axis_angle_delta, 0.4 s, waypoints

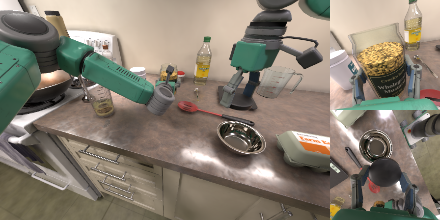R 451 -72 1089, 0 0 -100, -70 71 0, 72. L 662 173 1024, 99 14 -10, 14 -99 0, 81. Base. Head 17 36. Camera 129 27 1254, 77 24 -59, 30 -96 0

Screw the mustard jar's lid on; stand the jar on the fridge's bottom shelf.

right position: 0.9 2.5 1.3; rotation: -0.86 -0.48 -0.16 0.1; gripper: 6.2
left position: -9.8 -6.7 -1.3; rotation: 0.01 -0.03 -1.00 14.2; gripper: 7.1
base: 0.0 0.0 0.0
head: 0.1 -0.2
